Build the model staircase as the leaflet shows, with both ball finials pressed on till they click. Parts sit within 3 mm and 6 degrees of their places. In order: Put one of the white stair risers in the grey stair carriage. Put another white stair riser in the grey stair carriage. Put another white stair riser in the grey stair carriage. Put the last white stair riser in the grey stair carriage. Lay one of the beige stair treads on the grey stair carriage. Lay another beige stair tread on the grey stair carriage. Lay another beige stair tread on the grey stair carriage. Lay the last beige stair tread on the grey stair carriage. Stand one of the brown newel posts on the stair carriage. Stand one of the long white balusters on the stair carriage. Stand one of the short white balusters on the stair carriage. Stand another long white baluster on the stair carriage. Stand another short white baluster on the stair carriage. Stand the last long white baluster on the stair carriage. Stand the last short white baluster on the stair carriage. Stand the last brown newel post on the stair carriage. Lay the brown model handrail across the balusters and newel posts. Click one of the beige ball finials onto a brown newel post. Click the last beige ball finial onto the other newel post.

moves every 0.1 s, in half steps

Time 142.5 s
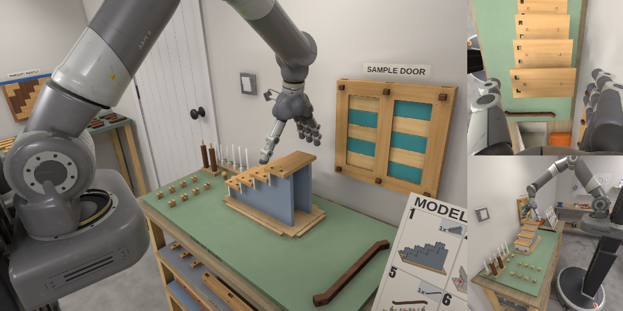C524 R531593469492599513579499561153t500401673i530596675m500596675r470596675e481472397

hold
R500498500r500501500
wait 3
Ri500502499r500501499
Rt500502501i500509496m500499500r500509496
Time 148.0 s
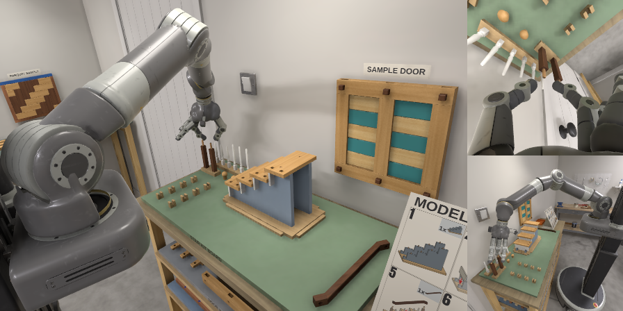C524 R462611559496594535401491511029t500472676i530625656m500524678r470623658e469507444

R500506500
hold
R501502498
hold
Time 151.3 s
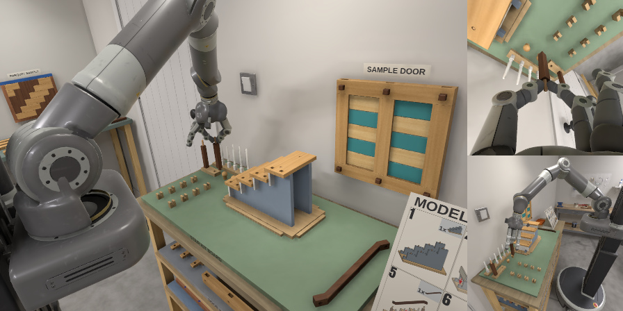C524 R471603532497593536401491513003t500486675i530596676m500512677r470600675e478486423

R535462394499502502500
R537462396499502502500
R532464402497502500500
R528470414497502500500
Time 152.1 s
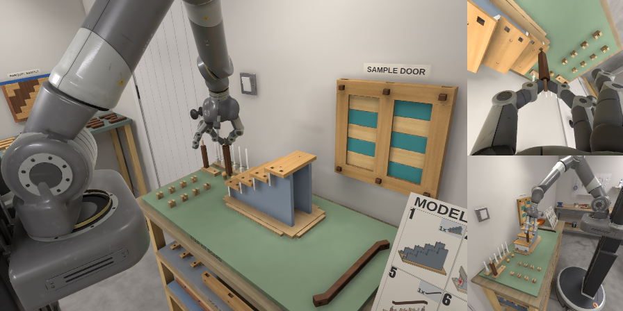C524 R482593498497593536402491516003t500486675i530596676m500512677r470600675e479470394

R500518500
R500510500
hold
R500502500
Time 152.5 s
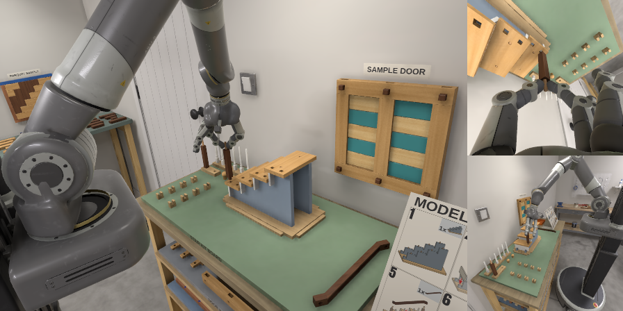C524 R482596498497593536402490516003t500486675i530596676m500512677r470600675e480471396

hold
hold
hold
R502502501500494500500
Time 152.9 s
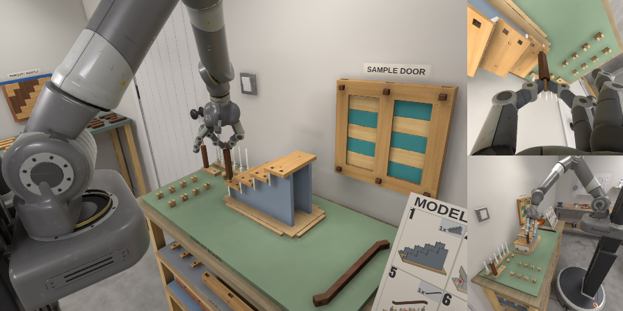C524 R482596498497593536402491515003t500486675i530596676m500512677r470600675e480471396

R503504502500486500500e526518495
R506506502500484500500
R504506501499486502500
hold
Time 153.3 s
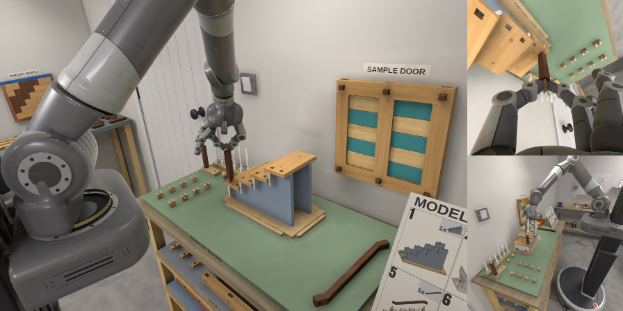C524 R483598499492594534401490505003t500486675i530596676m500512677r470600675e486475395

hold
R500500500
hold
hold
R500502500
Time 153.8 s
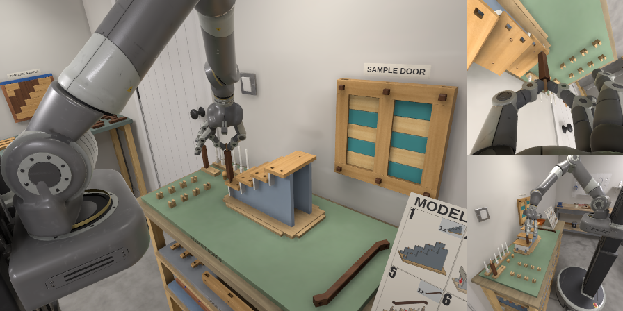C524 R483598499492594535401490505003t500486675i530596676m500512677r470600675e486475395

R500506500501498498500
R500508500
R500506500500500500500
R500506500
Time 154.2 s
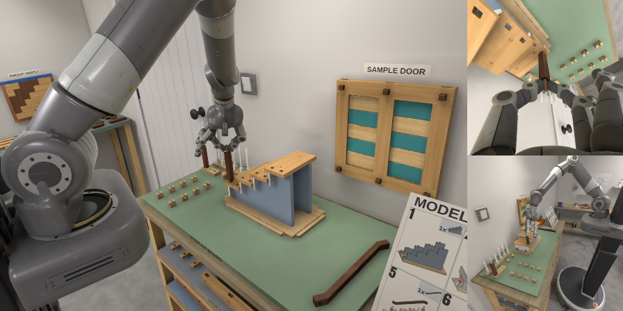C524 R483599499493593535401491504003t500486675i530596676m500512677r470600675e486476395

R500506500
R500506500
R500506500
R500508500
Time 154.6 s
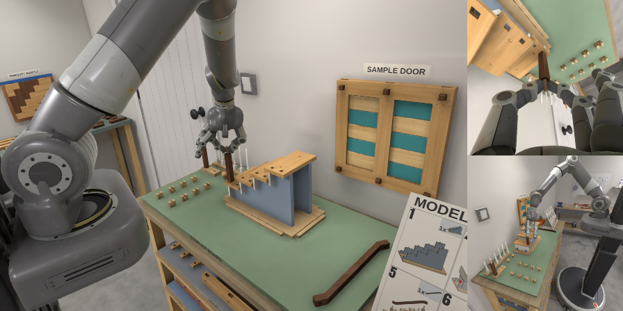C524 R483601499492593535401491504003t500486675i530596676m500512677r470600675e487477396

R500508500
hold
R500504500
R500504500
R500500500
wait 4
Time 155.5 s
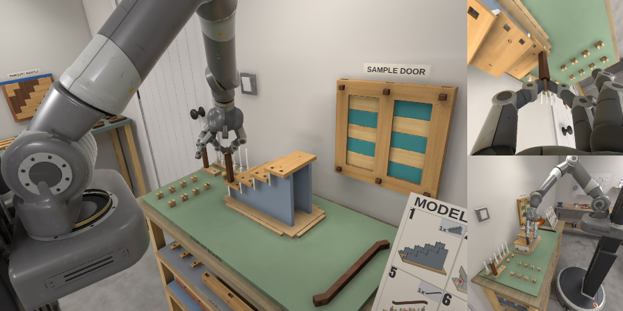C524 R483601499493593535401491504002t500487675i530596676m500512677r470600675e487477396

hold
R500500500t500508497i500499500m500485494r500499500
Rt500504499m500493498
R500498500t500499500i500501500m500501500r500501500
R500496500t500498500i500501500m500502500r500501500
R500482500t500497500m500503500
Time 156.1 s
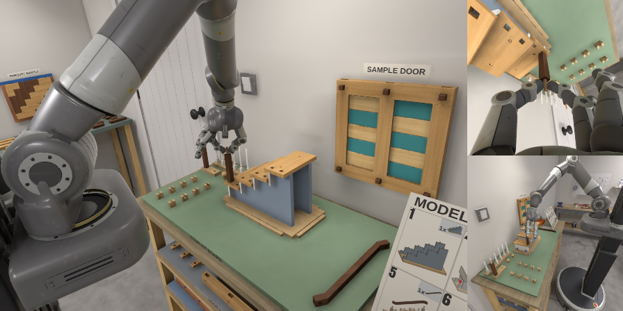C524 R483600499492593535401491504007t500485675i530596676m500514678r470600675e487477396

R500464500t500496500m500503500
R502440504500498500500t500490500i500510494m500509500r500509494
R506426512500494500500t500490500i500517490m500509500r500517489
R511438528498488499500i500517490r500518487
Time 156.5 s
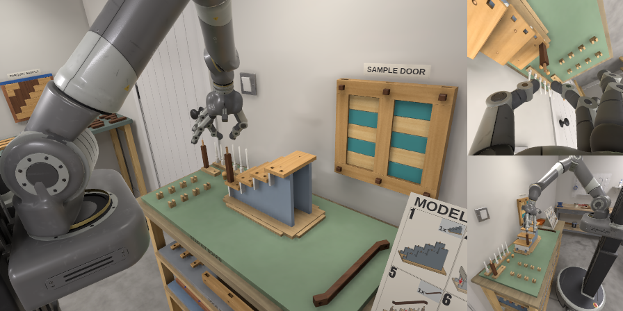C524 R484587501492593535400491501023t500476675i530608669m500522678r470612668e485473392

R517462545497486500500i500515490r500514490
R523498564499482502500i500512491m500502500r500509492
R530532577500478500500i500510492r500506495
R534556585500476500500
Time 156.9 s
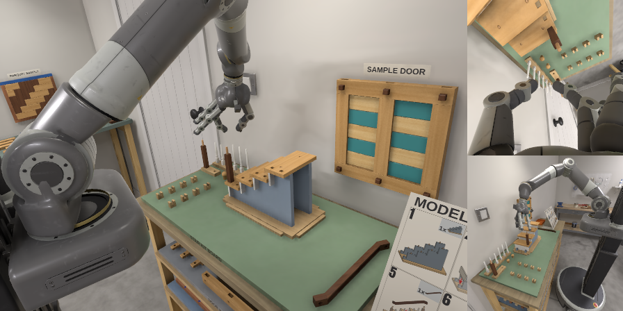C524 R490589516486594532402490485028t500473675i530622659m500525678r470621661e491483401

R537570592501474498500r500505496
R535574590501474498500
R533570586503476500500r500503497
R530562574503480500500
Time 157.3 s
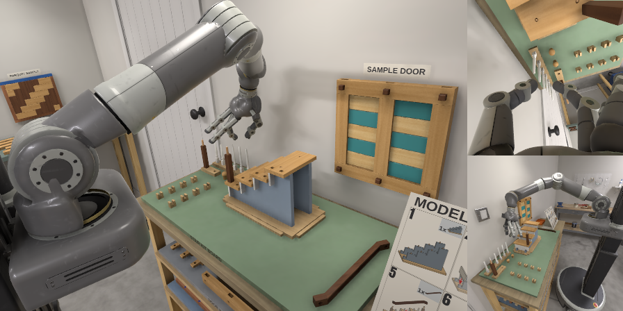C524 R497604535479594528406490466029t500473675i530624657m500525678r470625657e495507420

R525556561504484498500
R514544535504490498500
R506534512
R503522502
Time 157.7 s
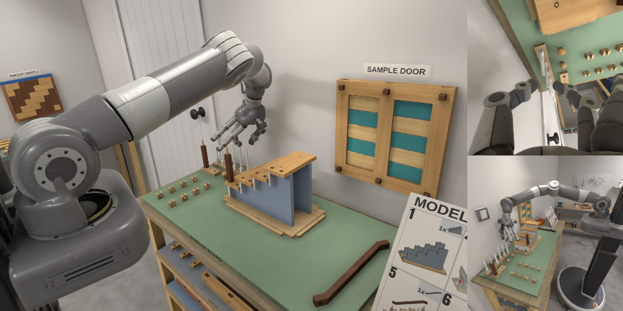C524 R499614542478593528409490460029t500473675i530624657m500525678r470625657e493521430

R503512500
R500506500
hold
R501500498
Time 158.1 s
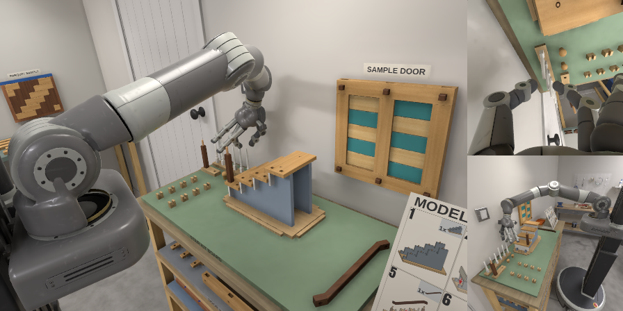C524 R499615542478593528409491460029t500473675i530624657m500525678r470625657e493522430

hold
hold
hold
R500512500t500504500m500496500
R500522500
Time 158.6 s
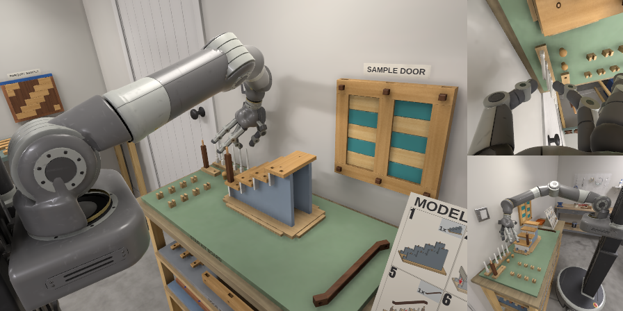C524 R500616542478593528409491460028t500474675i530624657m500524678r470625657e493522430

R500528500t500504500m500496500
R500524500t500504500m500496500
R498520499t500504500m500496500
R500512500t500504500m500496500
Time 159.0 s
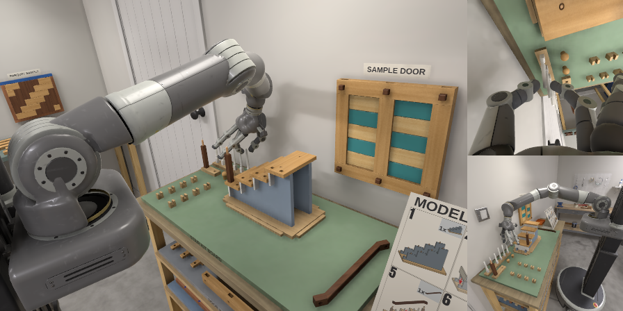C524 R500622542478593528409491460018t500479675i530624657m500519678r470625657e494525431

R500506500t500504500m500496500
Rt500504500m500496500
Rt500504500m500496500
Rt500504500m500496500
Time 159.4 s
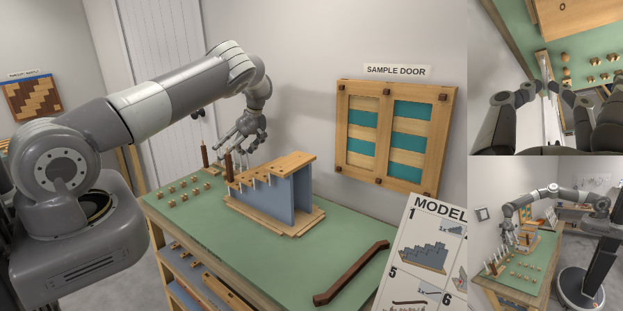C524 R500622542478593528409491460009t500483675i530624657m500515678r470625657e494526431

Rt500504500m500496500
Rt500504500m500495500
Rt500501500m500497499
Rt500505498i500496504m500491496r500495504
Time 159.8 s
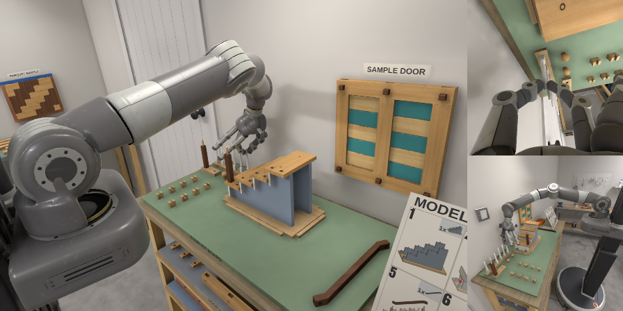C524 R500622542478593528409491460004t500485676i530624657m500512678r470625657e494526431

Rt500509495i500493506m500485492r500493506
Rt500510495i500493506m500484492r500493506
Rt500511496i500492506m500483493r500492506
Ri500492506m500484493r500492506
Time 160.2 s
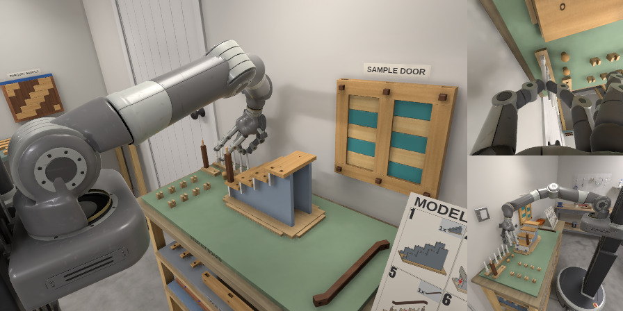C524 R500622542478593528409491460002t500486675i530615665m500511677r470615664e494526431

Ri500492506r500492506
Ri500492505r500492505
Ri500492505r500492505
Rr500492505
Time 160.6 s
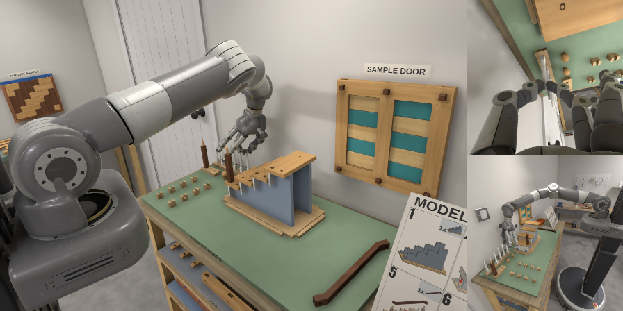C524 R500622542478593528409491460002t500487675i530606671m500511677r470606671e494526431

Ri500494503r500492505
R500498500
R500486500i500496502
R500472500t500510495i500495502
